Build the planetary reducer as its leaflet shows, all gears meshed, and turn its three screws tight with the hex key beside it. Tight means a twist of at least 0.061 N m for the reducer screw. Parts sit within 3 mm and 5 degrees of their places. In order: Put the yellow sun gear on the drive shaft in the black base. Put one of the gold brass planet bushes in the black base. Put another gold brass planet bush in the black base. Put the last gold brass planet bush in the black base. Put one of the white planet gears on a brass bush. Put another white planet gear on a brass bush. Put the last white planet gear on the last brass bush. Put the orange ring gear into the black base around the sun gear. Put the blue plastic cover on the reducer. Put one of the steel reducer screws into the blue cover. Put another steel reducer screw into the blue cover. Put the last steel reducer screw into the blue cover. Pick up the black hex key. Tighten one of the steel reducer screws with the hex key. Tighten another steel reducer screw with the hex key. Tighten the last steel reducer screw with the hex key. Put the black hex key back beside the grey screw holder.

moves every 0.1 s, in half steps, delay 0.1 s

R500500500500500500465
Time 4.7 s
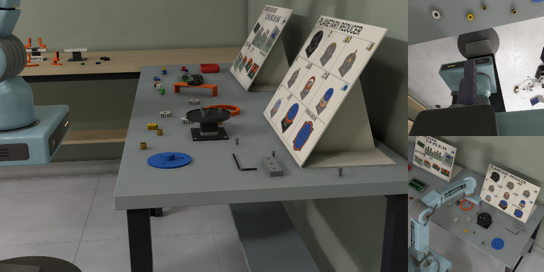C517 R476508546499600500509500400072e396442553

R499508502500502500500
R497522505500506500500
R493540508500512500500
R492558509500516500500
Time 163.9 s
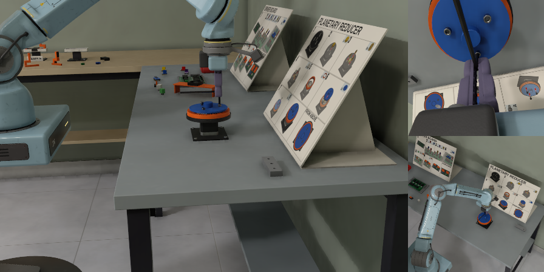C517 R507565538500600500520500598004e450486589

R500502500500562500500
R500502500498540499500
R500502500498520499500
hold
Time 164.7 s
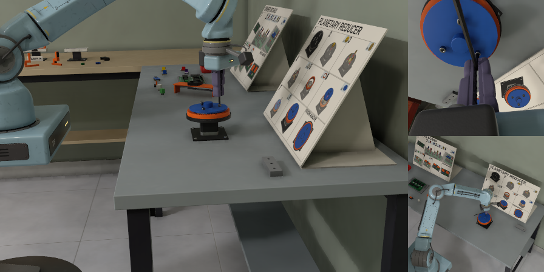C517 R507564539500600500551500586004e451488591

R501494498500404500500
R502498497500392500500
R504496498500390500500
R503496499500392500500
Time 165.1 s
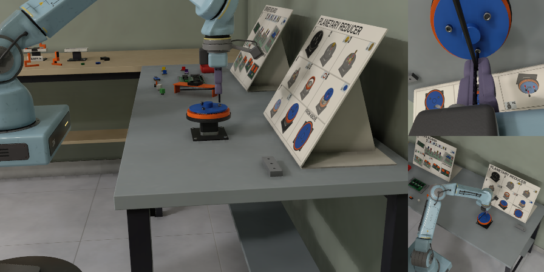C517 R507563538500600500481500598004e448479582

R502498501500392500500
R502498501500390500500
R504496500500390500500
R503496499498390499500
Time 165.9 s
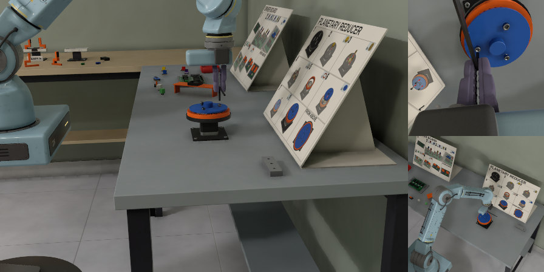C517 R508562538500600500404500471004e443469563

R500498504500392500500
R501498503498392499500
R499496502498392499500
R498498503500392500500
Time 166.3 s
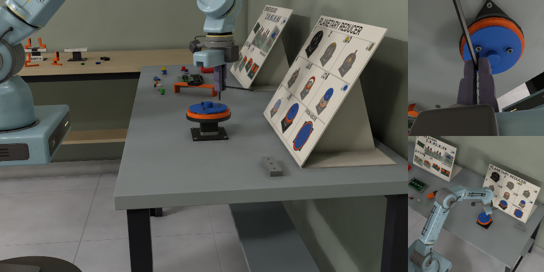C517 R509561539500600500458500409004e441467555

R499498502500390500500
R499498502498390499500
R497498501500392500500
R496498502500390500500
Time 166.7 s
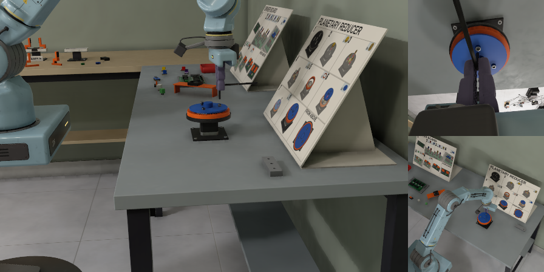C517 R508561540500600500539500408004e440466547

R497498501500392500500
R497498501500392500500
R497500498500392500500
R497500498500390500500
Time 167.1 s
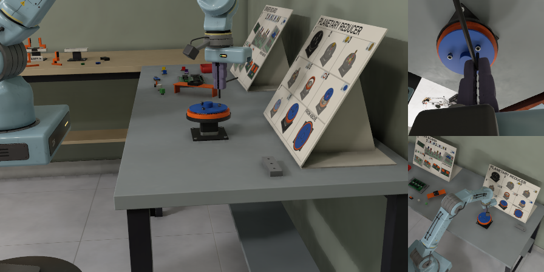C517 R508561540500600500595500468004e438466540

R497500498500392500500
R499500497500392500500e496504472
R499500497500394500500
R499500497500404500500
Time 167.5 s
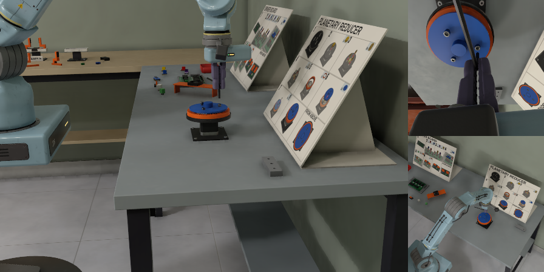C517 R507560539500600500583500556004e437467533

R500500496500420500500
R501500498500440500500
R500500500500460500500
R500500500500480500500
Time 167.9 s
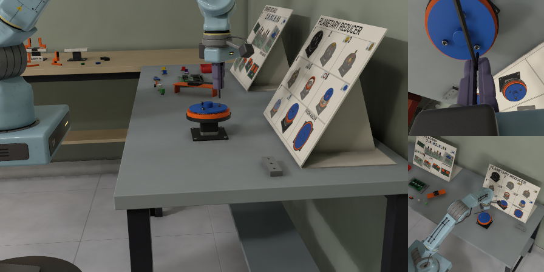C517 R507561539500600500550500587004e437468529

hold
hold
hold
R500510500
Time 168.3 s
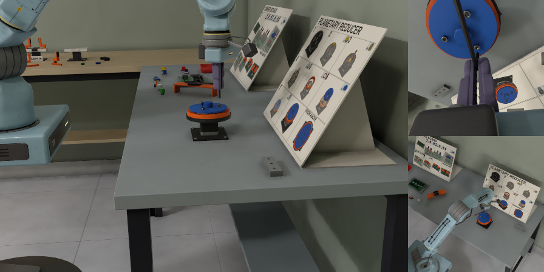C517 R507561539500600500545500589004e437468529

R498520499
R498522499
R500516500
hold
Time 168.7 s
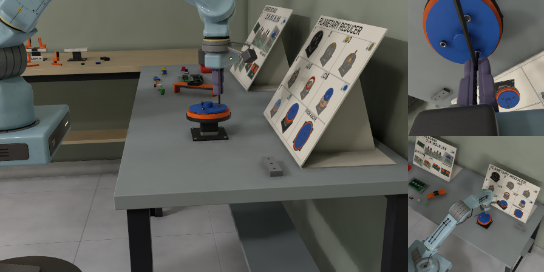C517 R507565539500600500545500589004e438470528

R500504500
hold
hold
R499500502500548500500
R501500503500596500500
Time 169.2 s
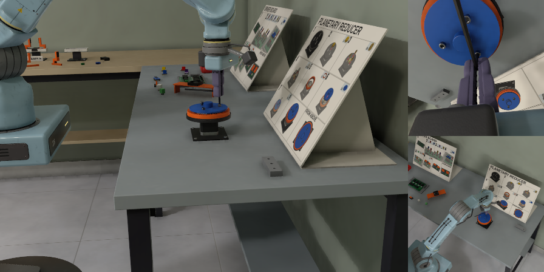C517 R507565539500600500549500587004e438469529

R501502503500610500500
R501502503500612500500
R502502501500612500500
R502502501500612500500
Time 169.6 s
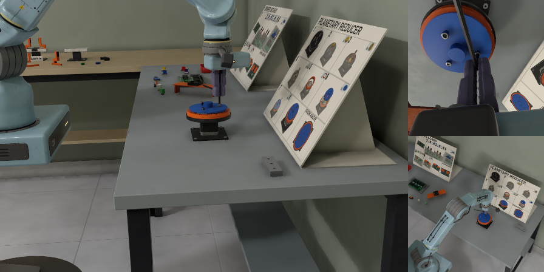C517 R507565539500600500598500521004e439468537

R502502501500614500500
R502502501500614500500
R503502499500612500500
R503502499499612502500
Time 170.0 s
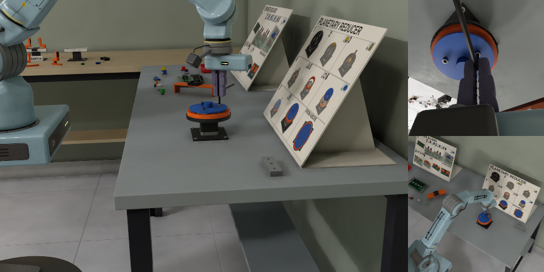C517 R508565539500600501580500440004e440467545

R503502499499612502500
R503502499500614500500
R501502498500612500500
R501502498502612501500
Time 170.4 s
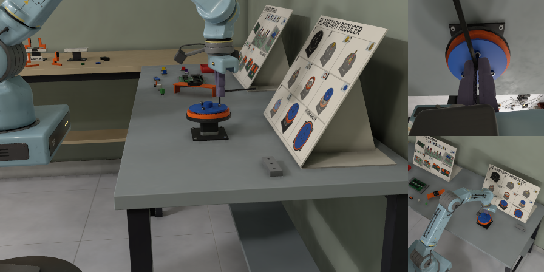C517 R508565539500600500506500400004e442468553

R501502498502610501500e511510544
R501502498502612501500
R501502498499614502500
R499502497502614501500
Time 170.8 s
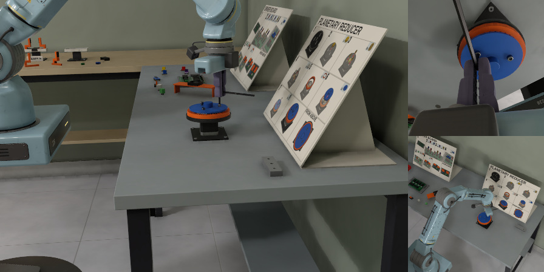C517 R508565539500600500429500430004e444470562

R499502497502612501500
R499502497502612501500
R498502499500610500500
R498502499500614500500
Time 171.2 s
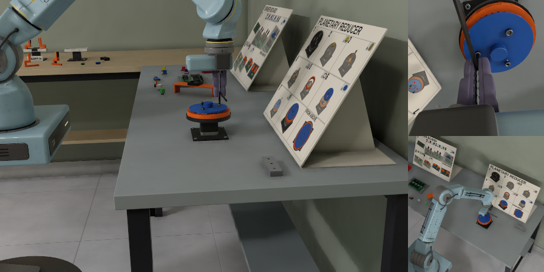C517 R508565538499600500400499508004e446473571

R498502499500614500500
R498502499501612498500
R498502499501610498500
R499502502500614500500
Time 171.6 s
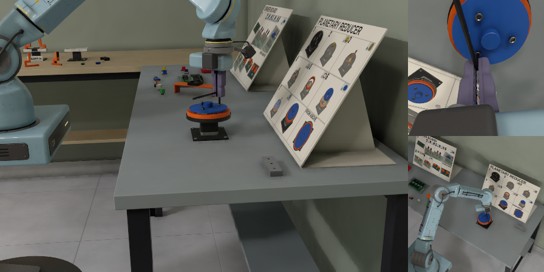C517 R508565538500600500441500581004e448479581

R499502502500612500500
R499502502500610500500
R499502502501598498500e513542541
R500502500500582500500
